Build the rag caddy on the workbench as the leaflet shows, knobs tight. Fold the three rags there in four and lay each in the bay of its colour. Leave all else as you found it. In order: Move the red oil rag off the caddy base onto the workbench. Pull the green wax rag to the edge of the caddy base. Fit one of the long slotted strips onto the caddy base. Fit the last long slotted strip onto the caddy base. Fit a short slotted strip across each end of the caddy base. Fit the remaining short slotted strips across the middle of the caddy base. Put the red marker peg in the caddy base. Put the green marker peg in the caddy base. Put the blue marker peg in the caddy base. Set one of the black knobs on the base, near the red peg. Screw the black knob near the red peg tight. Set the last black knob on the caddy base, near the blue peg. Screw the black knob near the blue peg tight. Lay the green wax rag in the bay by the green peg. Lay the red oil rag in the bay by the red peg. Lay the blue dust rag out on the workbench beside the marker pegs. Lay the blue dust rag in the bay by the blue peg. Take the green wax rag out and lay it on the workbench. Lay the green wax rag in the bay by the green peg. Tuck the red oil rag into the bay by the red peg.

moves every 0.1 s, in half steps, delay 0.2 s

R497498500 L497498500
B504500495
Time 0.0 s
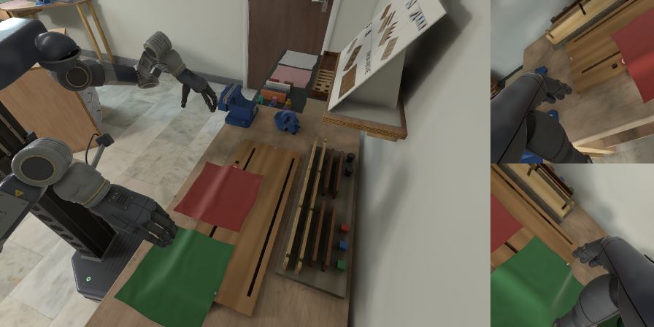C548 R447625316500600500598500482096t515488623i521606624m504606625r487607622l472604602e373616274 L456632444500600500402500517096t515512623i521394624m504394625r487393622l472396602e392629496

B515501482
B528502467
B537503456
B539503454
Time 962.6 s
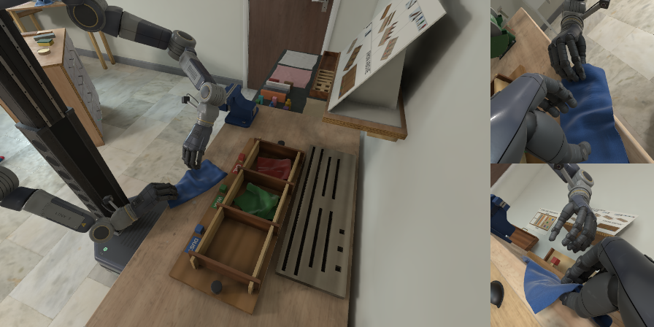C548 R436675376568551553541414532001t515537624i521552626m504554625r488552622l472552610e330630346 L457658401500600501550499586050t515486624i521421625m504421625r487420622l472418609e438595489

Rt500506500m500495500
Rt500508500m500496500
Rt501511497i499494498m500497499
Rt502519493i498489496m500495497
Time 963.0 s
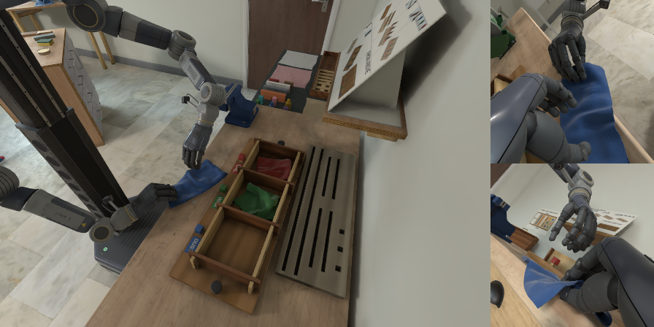C548 R436675377568551553540414532000t515538626i522552626m504550627r488547622l472549610e330630346 L457658401500600501550499586050t515486624i521421625m504421625r487420622l472418609e438595489

Rt502524491i498485494m501492496
Rt502525491
hold
hold
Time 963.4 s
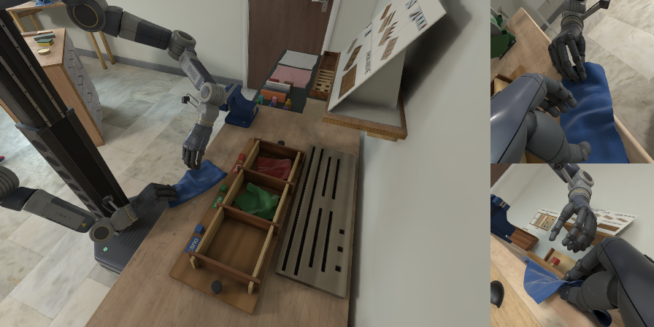C548 R436675377568551553541414532000t515540626i523551626m504549626r488547622l472549610e330630346 L457658401500600501550499586050t515486624i521421625m504421625r487420622l472418609e438595489

hold
Rt502525491
R499496501i496485494m500492496 L499496504499498499500
R499494501499500501500t502526490 L499490513499494499500
R499490501496498504500 L500484524500490500500e496490526
R500486503496498504500 L502476534500488500500
R502484504496498504500 L502472540500486500500
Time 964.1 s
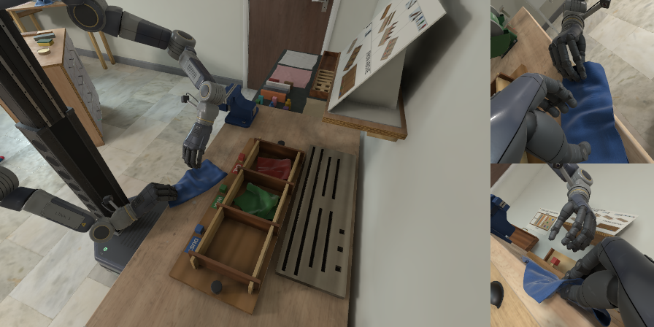C548 R436674377567552553541415532000t514540626i521552626m503549626r488547622l472549610e329630345 L457657403501600500548500588050t515486624i521421625m504421625r487420622l472418609e437594493

R502484504495498506500 L501474541500484500500
R502484504495498506500 L501474541500484500500
R501484501496498504500 L502472540501484501500
R501484501496498504500 L502472540501486501500r500501500e485484538
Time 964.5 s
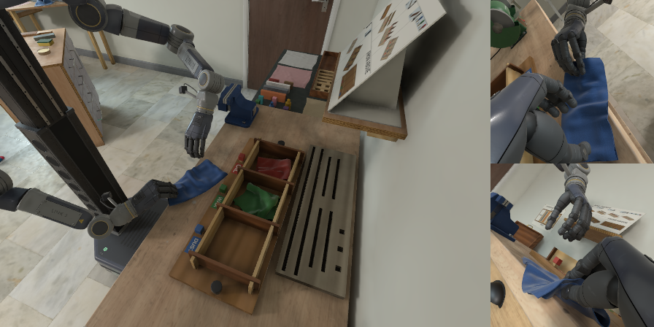C548 R437672377564557552544418536000t514540626i521552626m503549626r488547622l472549610e327628342 L458651411501600500537500593050t515486624i521421625m504421625r487420622l472418609e433592503

R503482503495498506500 L502472540500486500500e484484539
R504480504493498507500 L499474540500484500500t500497500i500501500r500501500l500501500e480488538
R504480504493496507500 L498474538500484500500t500493500i500504500m500501500e478488537
R506478505492496509500 L498474538500484500500t500498500i500501500m501500500r500502500l500502500
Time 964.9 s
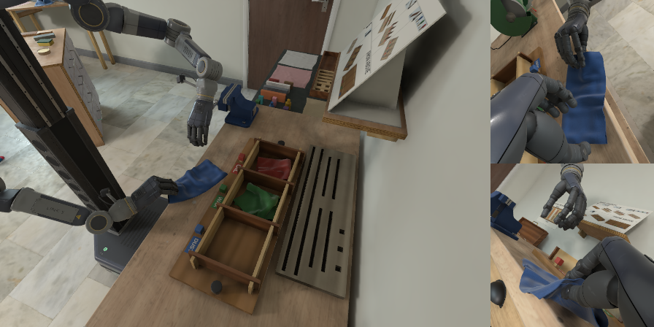C548 R438668378560562551547421540000t514540626i521552626m503549626r488547622l472549610e327626337 L459645420500600500527500596050t515486624i521421625m504421625r487420622l472418609e429589511

R506478505492496509500e509484468 L498474538500486500500t500493499i500504500m500503500
R506478505492494509500e514482467 L497474540500486500500t500502500i500501500
R506476505491496508500 L497476540500484500500
R507476507491496508500i499484493 L498476538500484500500t500503500r500502500l500502500
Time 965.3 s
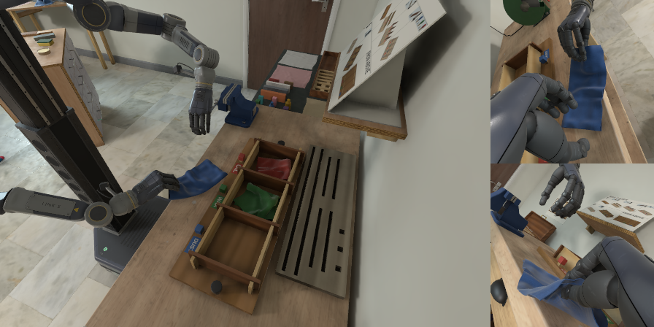C548 R439664379554569549551428546000t514540626i521552626m503549626r488547622l472549610e329623330 L459640429501600500515500599041t515479624i521424625m504423625r487422622l472420609e423587520

R506476505492496509500 L498474538501484501500
R506476505492494509500 L497474540501486501500t500498500i500501500r500502500
R506478505492494509500 L497476540500486500500t500493500i500504500m500501500
R506480505492496509500 L496478534500486500500t500499500i500501500m501500500l500501500
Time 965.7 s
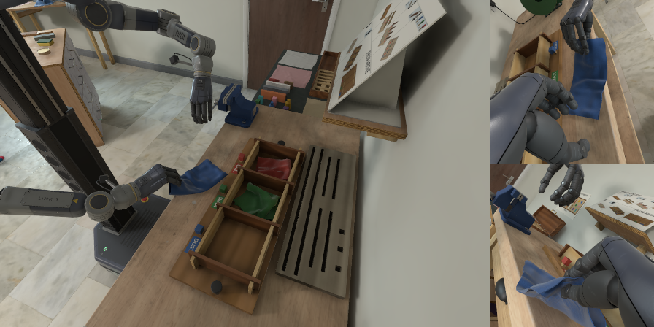C548 R441659380547576545554435553000t515541626i523552626m503549626r488547622l472549610e334616320 L458634437500600500503500600043t515482624i521424625m504424625r487424622l472422609e416585526

R503484505493498505500 L496482526500490500500t500493499i500504499m500503500e483484517
R502488504496498502500 L498488517500494500500t500502500i500499500m500501500e491486510
Le497496503
Lt500504501
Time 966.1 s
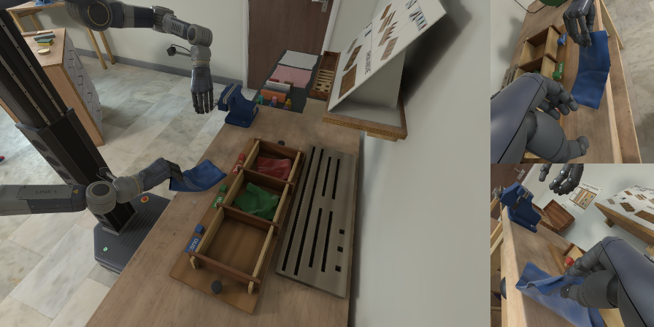C548 R442656381542580542556441558000t516541626i524552626m503549626r488547622l472549610e340610314 L458630444500600500494500600035t515477624i521428625m504426625r487425622l472423609e411582530

hold
hold
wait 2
R496500499
hold
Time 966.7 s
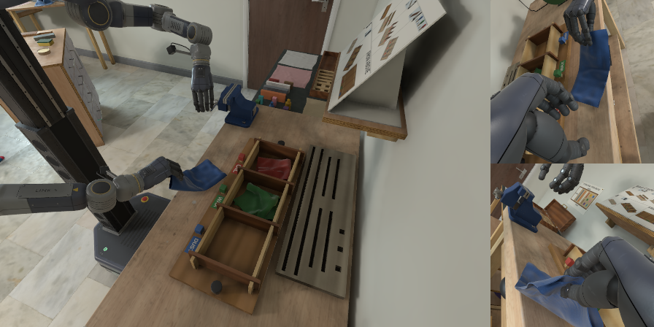C548 R442655381541581542556441558000t516541626i524552626m503549626r488547622l472549610e340610314 L458630445500600500493500600040t515481624i521426625m504425625r487425622l472423609e411583530

hold
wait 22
R500494503497500503500
R504486504495498506500
R507478507492496506500
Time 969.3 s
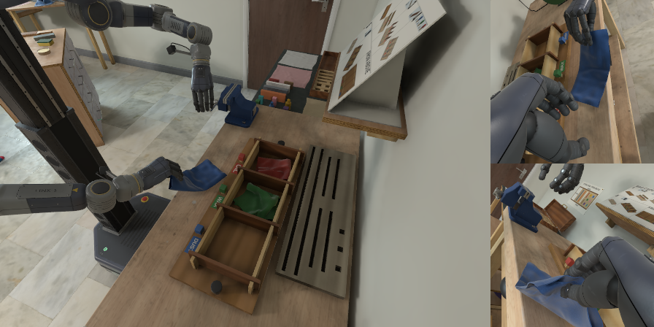C548 R442656381541581542556441558000t516541626i524552626m503549626r488547622l472549610e340610314 L458630445500600500493500600040t515481624i521426625m504425625r487425622l472423609e411583530

R509470508492494506500
R509468508492494506500
R510470509492494506500 L496498499
R509470511492494506500
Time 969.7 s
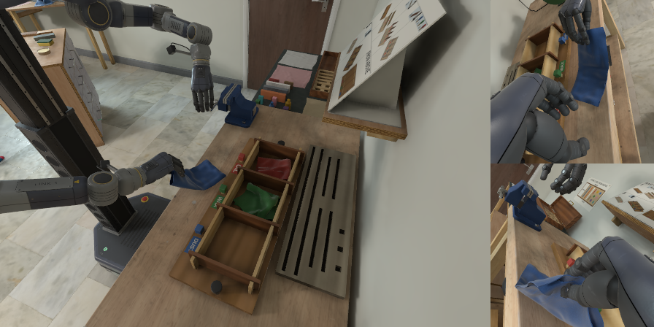C548 R444651382535585539557448564000t516541626i524552626m503549626r488547622l472549610e350597306 L458630444500600500493500600040t515481624i521426625m504425625r487425622l472423609e411583530

R509468511491494508500
R509468511491494508500
R510470509492494506500
R509470508492496506500
